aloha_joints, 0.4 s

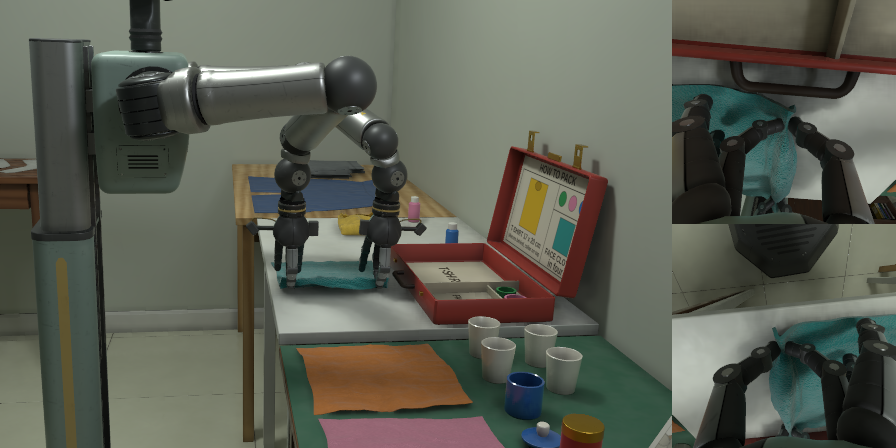R joints 101 20 -118 129 -63 -7 108, 349 -72 810, 0 4 -100, 6 100 4, 2, tips 0 -12 144, 23 85 142, 0 7 144, -23 80 145. L joints 97 -13 -120 62 -67 23 -106, 544 -85 810, -5 3 -100, -5 -100 -3, 1, tips 0 13 145, 23 -84 142, 0 -6 142, -23 -80 144. Torso joints 680. Base. Camera 129 -1606 1312, 20 95 -24, 98 -20 3
[1.691, -0.224, -2.092, 1.081, -1.171, 0.393, -1.856, 0.01, 0.000, 0.013, 0.145, 0.023, -0.084, 0.142, 0.000, -0.006, 0.142, -0.023, -0.080, 0.144, 1.761, 0.357, -2.056, 2.255, -1.093, -0.130, 1.887, 0.01, 0.000, -0.012, 0.144, 0.023, 0.085, 0.142, 0.000, 0.007, 0.144, -0.023, 0.080, 0.145, 0.680, 0.000, 0.000, 0.000]

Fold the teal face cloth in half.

[1.761, -0.130, -2.051, 1.203, -1.202, 0.393, -1.849, 0.00, 0.000, -0.007, 0.136, 0.023, -0.078, 0.145, 0.000, 0.014, 0.132, -0.023, -0.078, 0.145, 1.812, 0.292, -1.971, 2.241, -1.138, -0.028, 1.969, 0.00, 0.000, 0.005, 0.136, 0.023, 0.081, 0.144, 0.000, -0.016, 0.131, -0.023, 0.080, 0.145, 0.680, 0.000, 0.000, 0.000]
